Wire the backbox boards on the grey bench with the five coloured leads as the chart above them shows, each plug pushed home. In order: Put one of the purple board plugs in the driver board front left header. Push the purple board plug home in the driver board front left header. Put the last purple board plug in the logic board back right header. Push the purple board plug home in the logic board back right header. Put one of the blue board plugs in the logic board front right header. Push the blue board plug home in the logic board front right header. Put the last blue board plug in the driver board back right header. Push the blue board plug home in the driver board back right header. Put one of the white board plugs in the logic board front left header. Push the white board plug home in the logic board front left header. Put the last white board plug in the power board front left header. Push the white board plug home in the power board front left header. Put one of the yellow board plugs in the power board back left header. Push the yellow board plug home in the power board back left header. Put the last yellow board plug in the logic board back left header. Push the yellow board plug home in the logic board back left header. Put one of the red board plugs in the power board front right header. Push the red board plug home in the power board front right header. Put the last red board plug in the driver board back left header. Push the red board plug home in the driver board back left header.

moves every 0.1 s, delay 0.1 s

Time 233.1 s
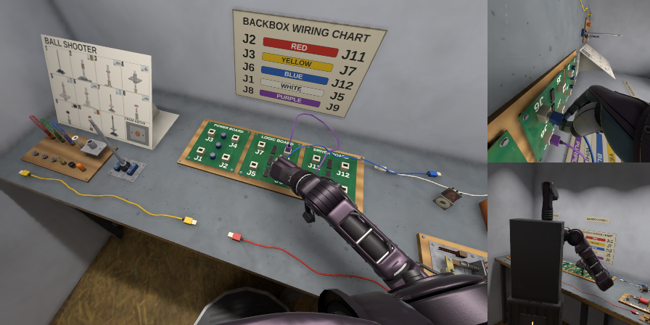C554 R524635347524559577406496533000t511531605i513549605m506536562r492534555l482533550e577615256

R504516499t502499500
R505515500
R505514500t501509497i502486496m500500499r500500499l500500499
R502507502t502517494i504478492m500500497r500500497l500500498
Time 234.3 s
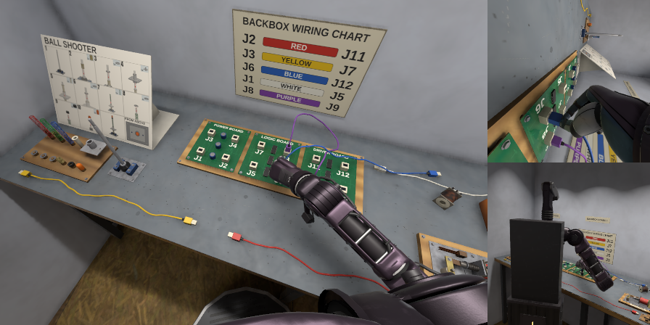C554 R523635347524560577406496533000t513534604i514544604m506537555r492534549l482534545e577615256

Rt500504499i500498500
R500499501t500498500i500504501m500500502r500500501l500500501
R499497498t499490500i499512501m500499506r500499504l500500503
R496492490t499486501i499515501m500499504r500499503l500499504
R493486482500502500500
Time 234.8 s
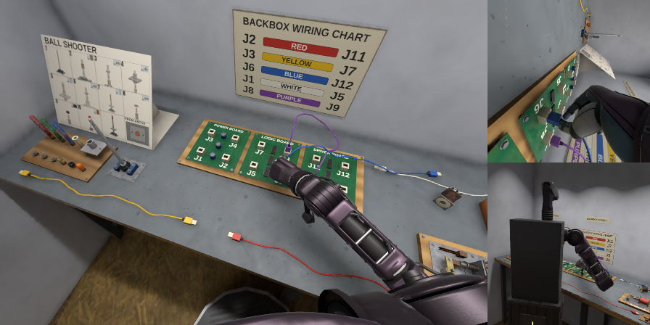C554 R523634345524559577406496533007t513525604i513554605m506537559r492533552l482534547e577615255

R491476477500505500500m499500502r500500502
R494469479500509500500m499500503l500500501
R502465485500514500500m500500502l500500501
R515468494500518500500m500500502r500500502l500499502
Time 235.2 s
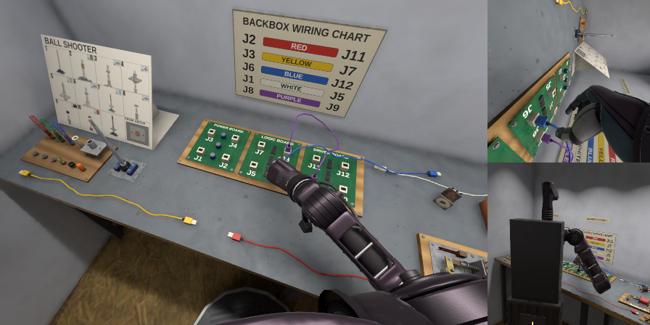C554 R521625338530560574409496541016t513519605i513560605m505536561r492533554l482534549e574617252

R532479504500519500500m500500501e491505500
R545491512500518500500e503498498
R551498516500517500500e510494497
R552500517500516500500e511493498
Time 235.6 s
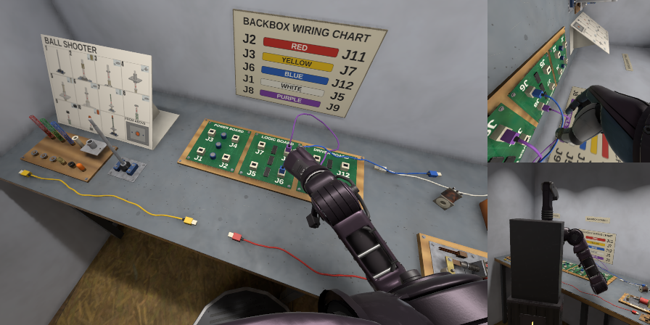C554 R538617340549560563424495564016t513519605i513560605m505536562r492533556l482533550e571619251

R552501516500516500500
R551501515500516500500
R553501514500516500500
R553501513501516500500
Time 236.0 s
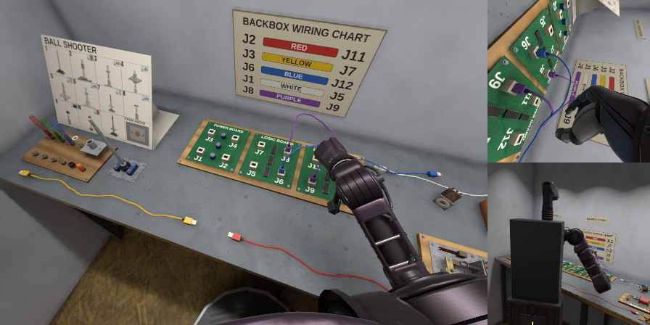C554 R560618346561561551439495579016t513519605i513560605m505536562r492533556l482533550e575616251

R553501511500516499500
R553501510500517499500
R553501510500517500500
R554501509500518500500
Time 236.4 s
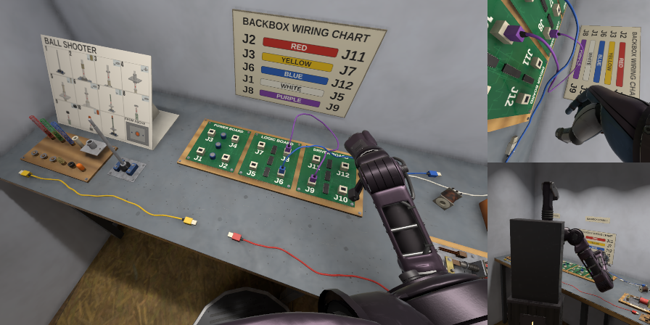C554 R582619349571561536459495591016t513519605i513560605m505536562r492533556l482533550e578615253

R554500507500517500500
R554501506500518500500
R554501505501518500500
R553501504500518499500
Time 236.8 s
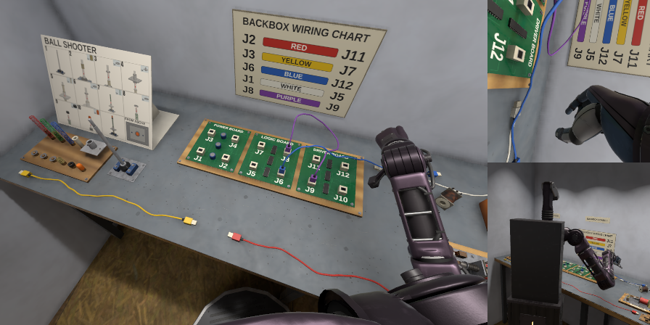C554 R605619351577561517482494598016t513519605i513560605m505536562r492533556l482533550e579613258

R554500503500518499500
R554501502500519500500
R553503501500520500500
R547507501500519500500
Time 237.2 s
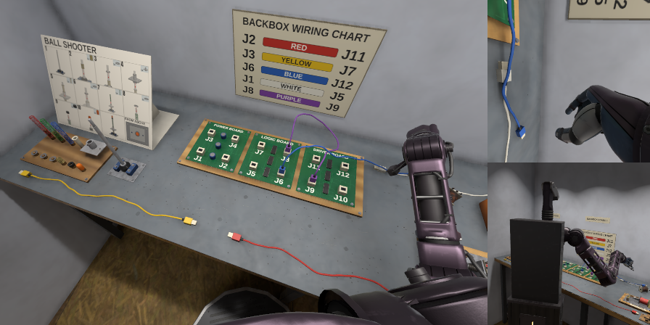C554 R624620351579562499505495600016t513519605i513560605m505536562r492533556l482533550e580611263

R538515500500518499500
R528522500500516499500
R517525500500513500500
R509521500500510500500
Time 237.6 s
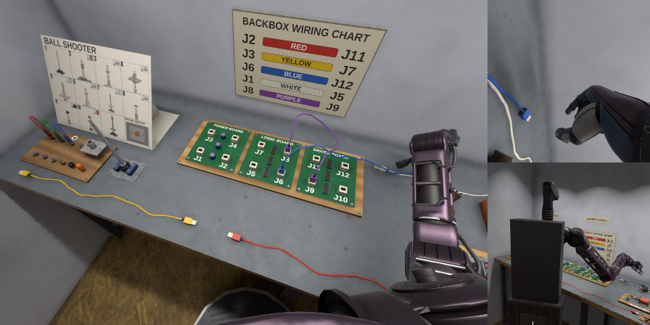C554 R639627350576561480529495596016t513519605i513560605m505536562r492533556l482533550e579609272

R503513500
R500505500500502499500
hold
hold
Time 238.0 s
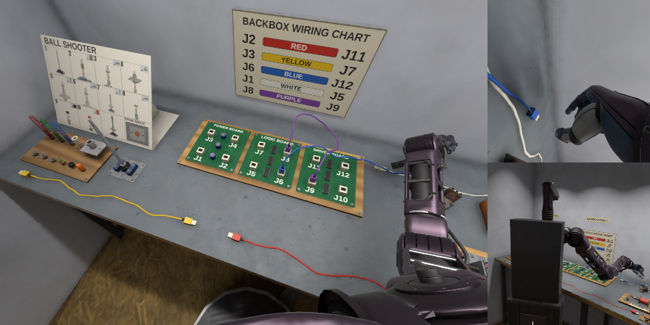C554 R641631350575561475536495593016t513519605i513560605m505536562r492533556l482533550e576609276

R499508500500499500500
R500516499499498501500
R500523498499497501500
R500523498499496501500
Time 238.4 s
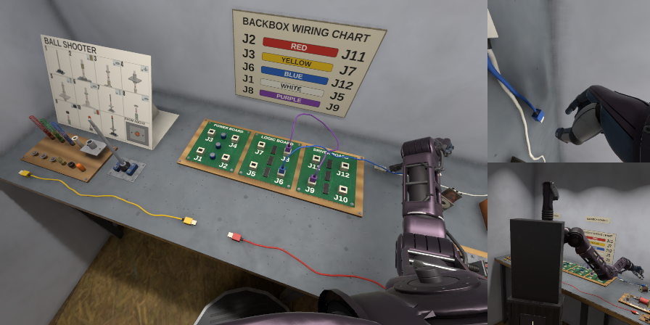C554 R641636350575562476534496594016t513519605i513560605m505536562r492533556l482533550e576609276

R500523499499497500500
R502521499499498500500
R502517499499498500500
R503512499
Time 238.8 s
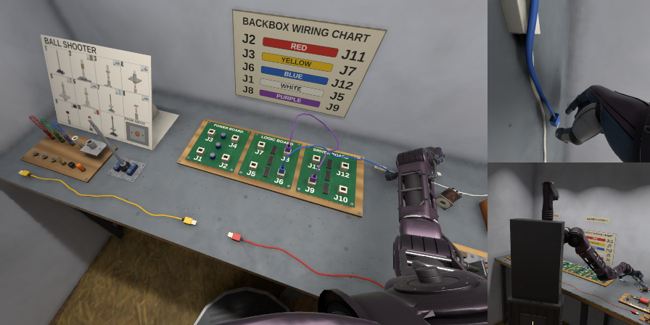C554 R642646349576562478530498595016t513519605i513560605m505536562r492533556l482533550e575610276

R503509499
R503507499
R501504499
hold
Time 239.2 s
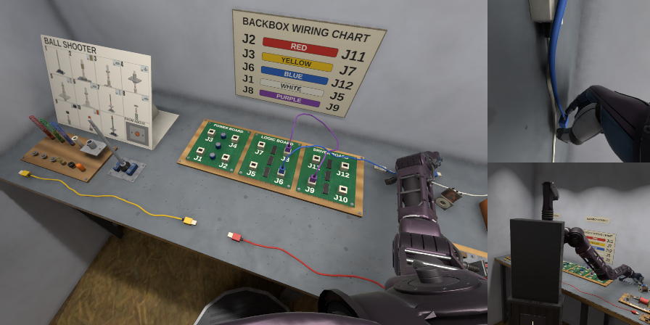C554 R643649349576562478530498596016t512519605i513560605m505536562r492533556l482533550e575610277

hold
Rt501506500i500495500
hold
Rt500506500i499495500
Rt500506500i500495500
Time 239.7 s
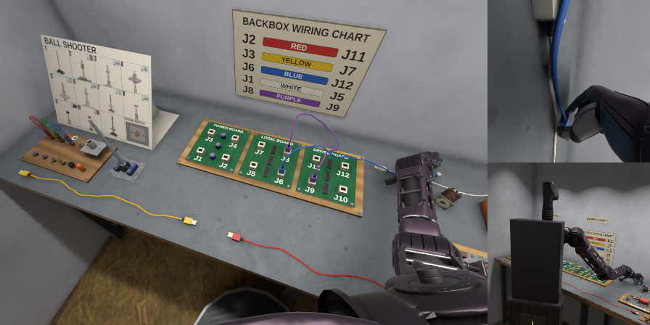C554 R643649349576562478529498596010t512523605i513556605m505536562r492533556l482533550e575610277

Rt500506500i500495500
hold
Rt501509497i501491497m500500499r500500499l501500499
Rt502517493i503483493m500500497r500500498l501500498
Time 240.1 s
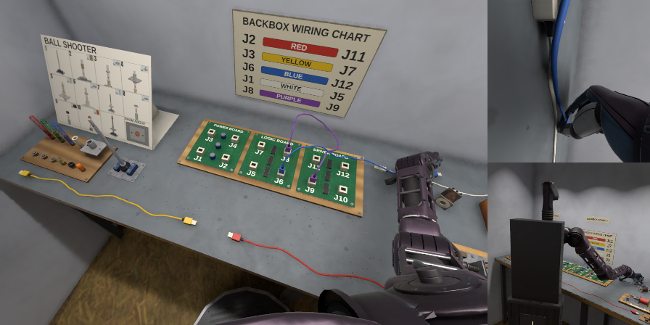C554 R643649349576562478529498596005t512527605i513553606m505536562r492533555l482533550e575610277

Rt503523490i504478490r500500497
Rm500500497l501500498
R499496500i503478491m500500497r500500497l501500498
R499492500
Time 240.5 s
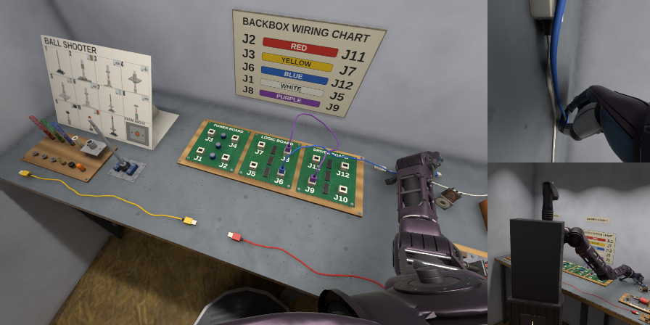C554 R644649349576562478530498596003t512529604i516552605m505536558r492533552l483533548e575610277

R498481500m500500497r500500498l500500498
R496471500t504521491r500500498l500500498
R494467499
R494469500m500500498r499501498l500500498
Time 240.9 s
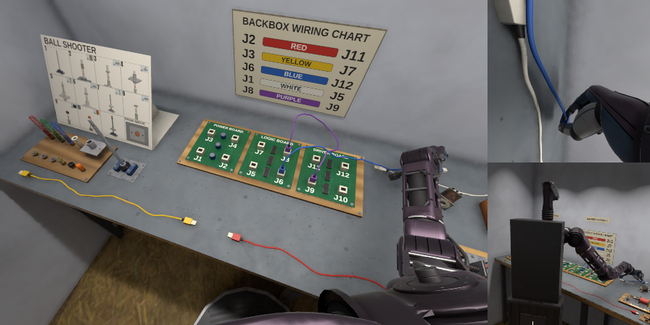C554 R642639349576562478529498596003t513529604i513553605m505536556r492533550l483533545e577609275

R496478500
R498489500
Ri504477490m500501499r500501499l500501499
hold
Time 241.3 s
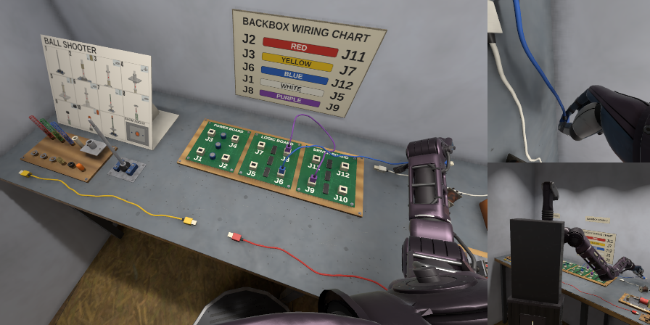C554 R642634349576562478529498596003t513529604i513553605m505537554r492534549l482533544e578609274

hold
hold
R499491500503502502500
R500483499506505503500t503520492m500500499r500501499l500501499
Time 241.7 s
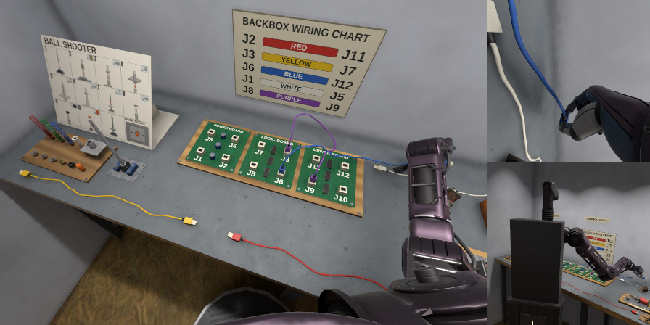C554 R642633349575562478530497595003t513529604i516553606m505537553r492535548l482534543e578609274

R500474499509508504500
R500471499510509505500
R499473500509508505500
R499478500507506504500
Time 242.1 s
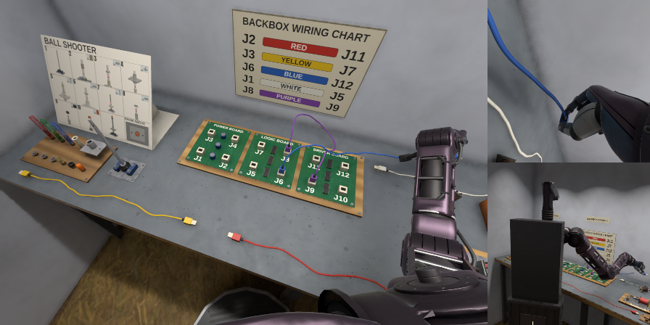C554 R642624349569569479540488591003t513529604i516553606m505537552r492536547l482535543e578608276

R499487500504503502500
hold
Rt504520492r500501500
hold
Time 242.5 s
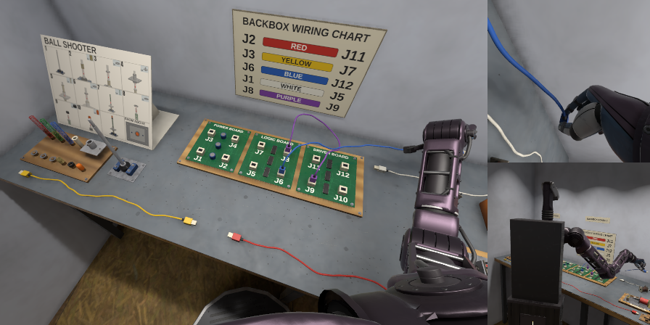C554 R642620349566572479544485589003t513529604i516553606m505537552r492536547l482535543e578607277

hold
R499498499
R499493499e500494501
R499485500e500486501
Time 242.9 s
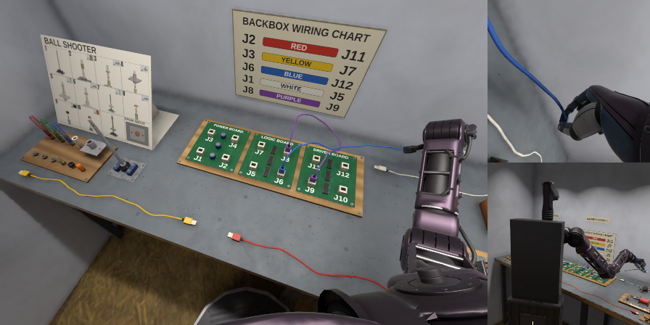C554 R642620349567572479543485589003t514529604i516553606m505537552r492536547l482535542e578607277

R499477500e501479501
R499472499e502476501
R499473499t505520492e501476501
R499476499e500477501
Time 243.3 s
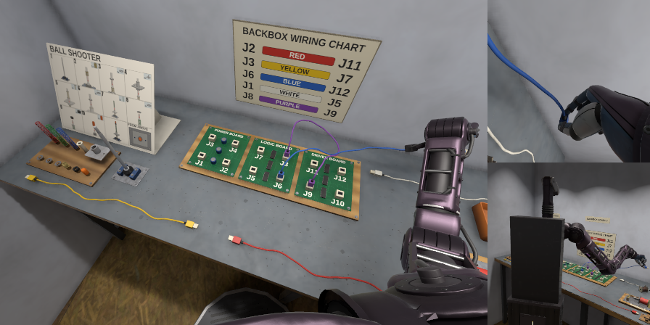C554 R642618349567572479543485589003t514529604i516553606m505537552r492536547l482535542e578608278

R499479500e500477500
R499476500e501476500
R499477499e501476500
R499476499e500477500
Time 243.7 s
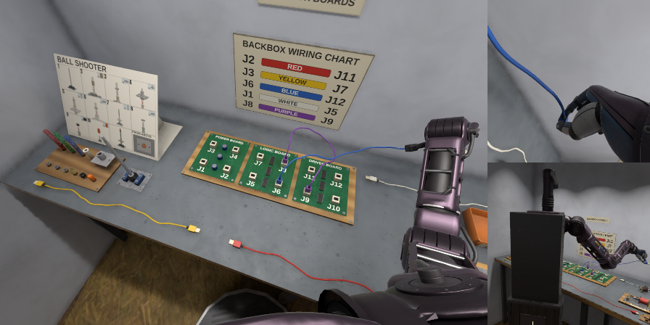C554 R642618349567572479543485589004t517529604i516552606m505537552r492536547l482535542e578607278

R499479499t501520492e500477500
R499484500e499480500
Re499488500
hold
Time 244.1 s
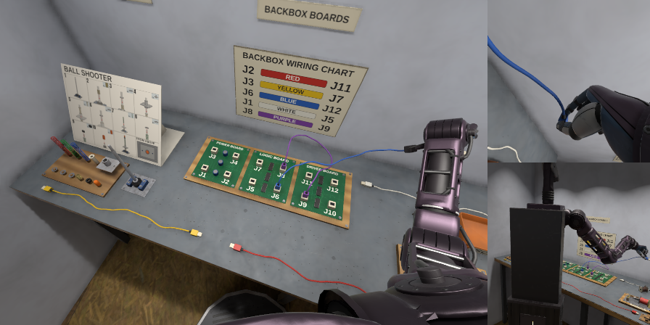C554 R642620349567572479544485589004t516529604i516552606m505537552r492536547l482535542e578607278

hold
hold
hold
B500501500
B504507500
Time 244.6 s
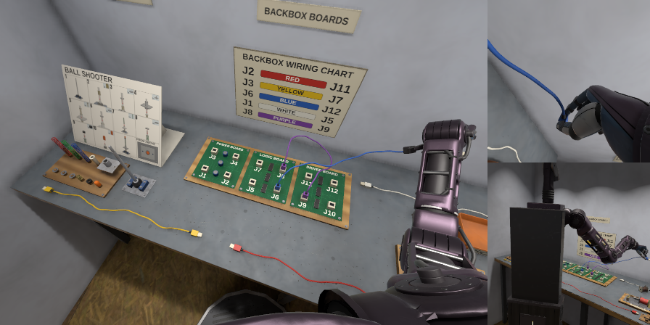C554 R642620349567572479543485589004t516529604i516552606m505537552r492536547l482535542e577607277

B511519500
Rt500520492i502477489 B520533500
B525544500
B528549500
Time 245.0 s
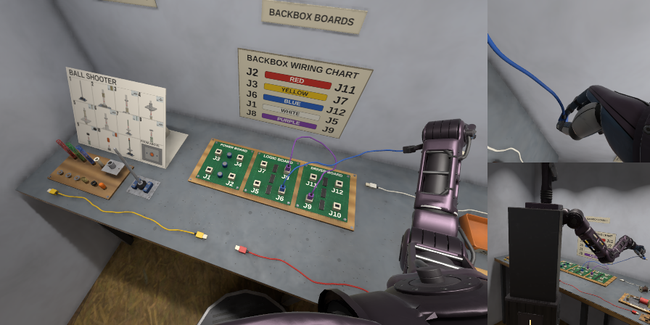C554 R640620350566572480543485589003t516528604i513552605m505537552r492536547l482535542e572607279

B528550500
B526545500
B521536500
Rt499521492i504478491 B514523500
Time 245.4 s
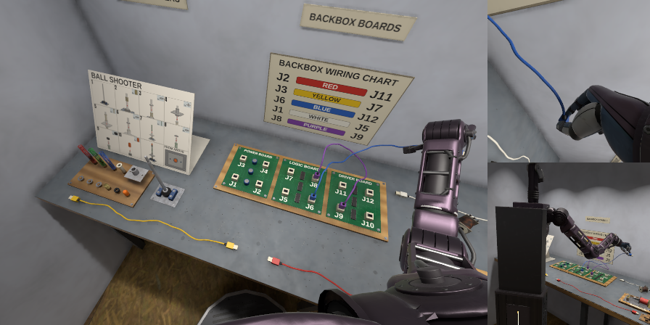C554 R642620349567571479543485589003t516528604i513552605m505537552r492536547l482535542e579607277

B506511500
hold
hold
hold
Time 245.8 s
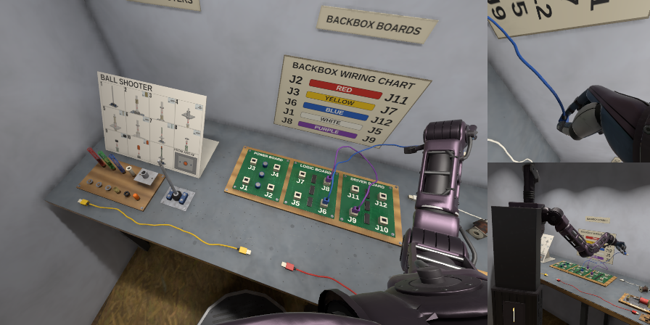C554 R642620349567572479544485589004t515528604i514552605m505537552r492536547l482535542e578607277

hold
hold
hold
hold
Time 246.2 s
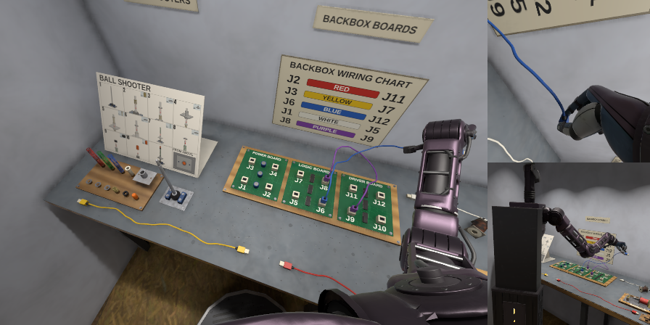C554 R642620349567572479543485589004t514528604i514552605m505537552r492536547l482535542e578607277

hold
hold
hold
R496501498503502501500
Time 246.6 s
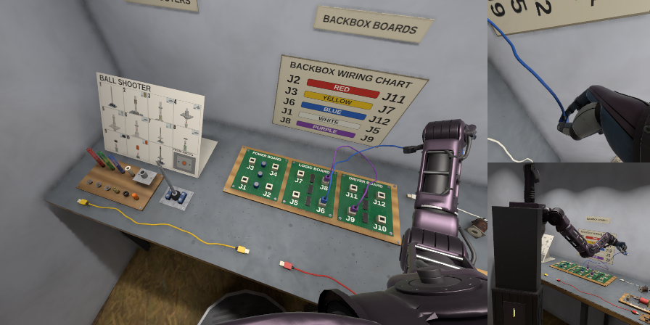C554 R642620349567572479543485589004t514528604i514552605m505537552r492536547l482535542e577607278

R494503497506505503500
R491505495509508505500
R490506494512510506500
R488507494513511507500t500521492i503477490
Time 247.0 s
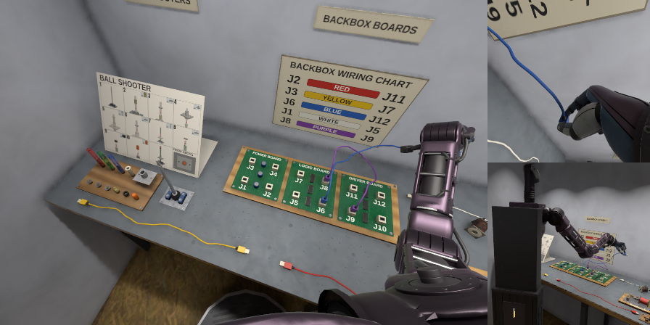C554 R639622348562577481551479584004t514528604i514552605m505537552r492536547l482535542e574610277

R488508494514512507500
R488508494514512507500
R488508494514512507500
R488507494514511507500
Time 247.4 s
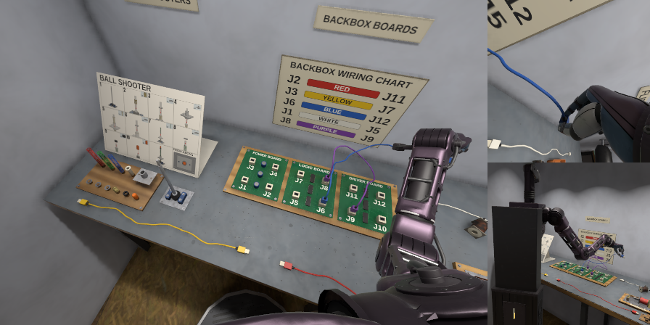C554 R635625346552584487564471571004t512528605i514552605m505537552r492536547l482535542e568614277

R487508494514511507500
R487507494514512507500
R487507494514512508500
R487507495514512508500
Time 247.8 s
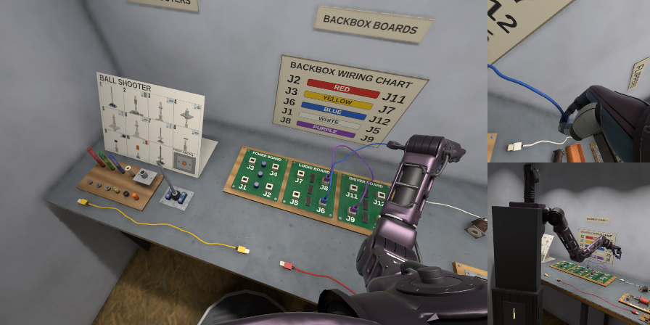C554 R630629345543590497577466553004t512528605i514552605m505537552r492536547l482535542e561618278

R488508495513511507500
R488507495513511507500t503521492
R487507495514512507500
R488507495514512507500
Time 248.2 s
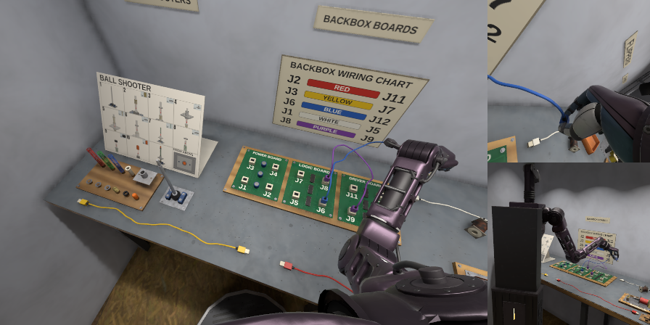C554 R625632343532594510589466531004t512528605i514552605m505537552r492536547l482535542e551621278

R488507495514512507500
R488507495514512507500
R487507496514512507500t504521492
R487508496513511507500
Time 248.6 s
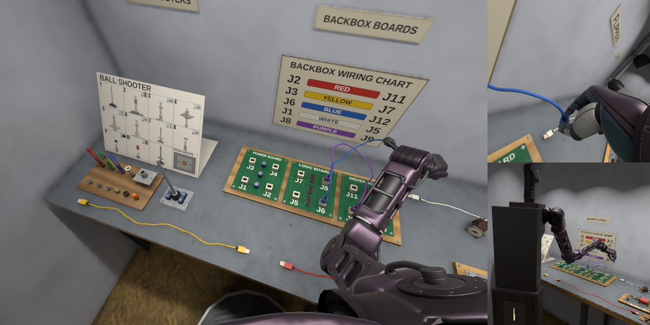C554 R621635342527594523595470512004t512528605i514552605m505537552r492536547l482535542e545622279

R488508496513511507500
R488509496514512508500
R488510496514512508500
R489512496514512507500
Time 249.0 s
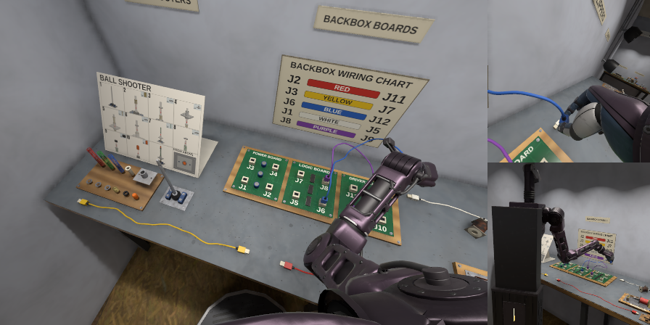C554 R616638341522590537598480491004t513528605i514551605m505537552r492536547l482535542e537623280

R490514496514511507500e485502497
R491517497513510506500e491503492
R493521496511510506500e497504489
R495524497509508505500e499504490
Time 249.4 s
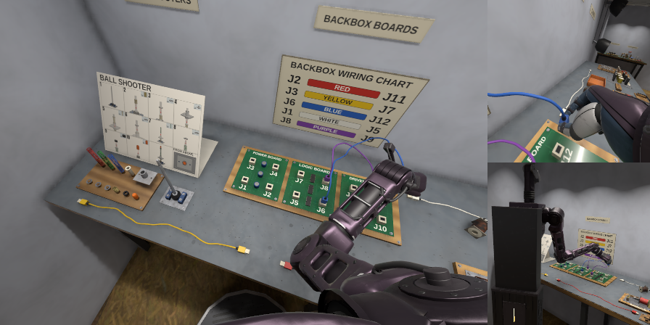C554 R612644340520584550596493474004t513528605i514551605m505537552r492536547l482535542e531624279

R497527498507506504500e502504490
R498526499506504503500e506504490
R499524499504504502500e506503492
R499515499503502501500e503502497
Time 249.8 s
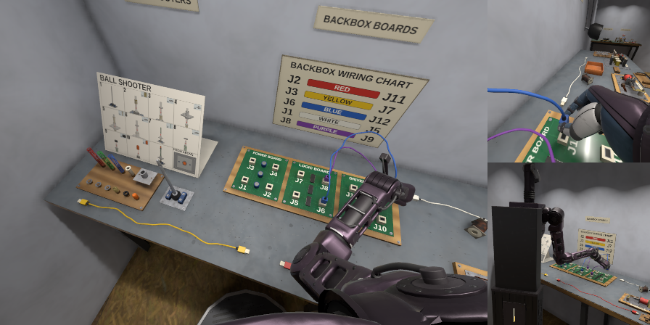C554 R611654340521579557593501465004t513528605i514551605m505537552r492536547l482535542e531625275

R499506500
R499501500
hold
hold
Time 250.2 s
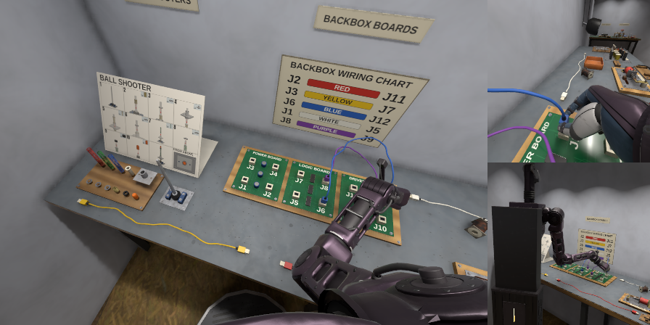C554 R611658340521578559593503463004t513528605i514551605m505537552r492536547l482535542e532626274

hold
hold
hold
hold
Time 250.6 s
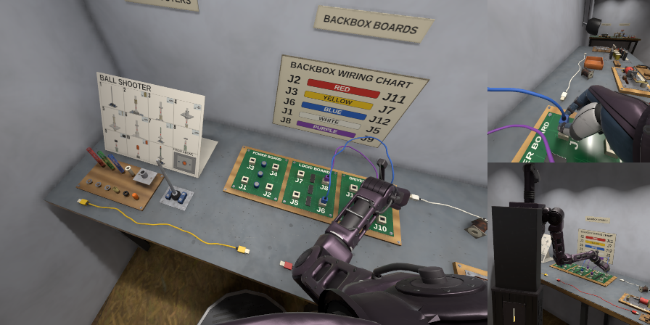C554 R611658340521578559593503463004t513528605i514551605m505537552r492536547l482535542e532626274

R500499499500501500500
R501500499502501501500
R501501499503502502500
R501502499503502502500
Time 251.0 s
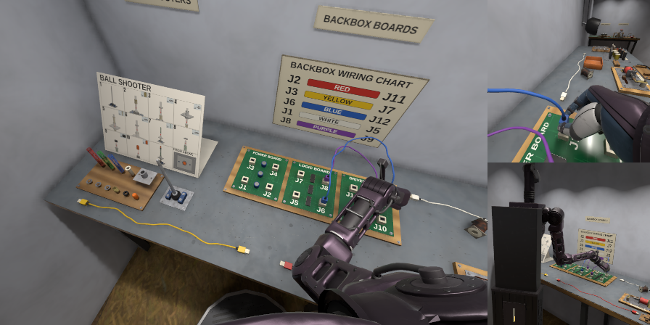C554 R611658340521578559593504462004t513528605i514551605m505537552r492536547l482535542e532625274

R501501499503501501500
R500501499
R500502499t504522491i503478490
R499503500
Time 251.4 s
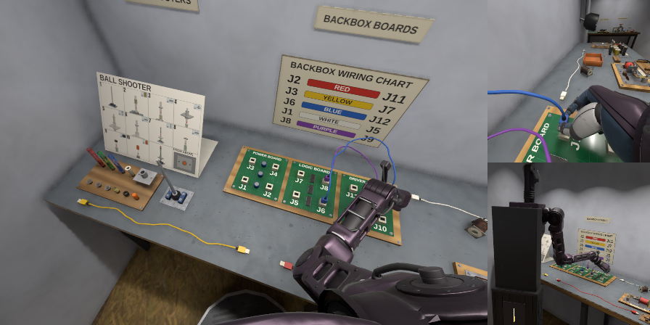C554 R612659340521576562592507461004t513528605i514551605m505537552r492536547l482535542e532626274

R499502500
R499502499
R499502499
R499503499500498500500
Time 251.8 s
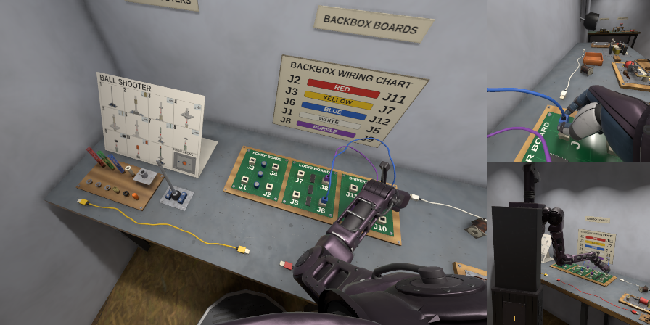C554 R612660340520576562592507461004t514528605i514552605m505537552r492536547l482535542e532626274

R500502500500497500500
R499502500500501500500
R498503500500506500500
R498504500500502500500
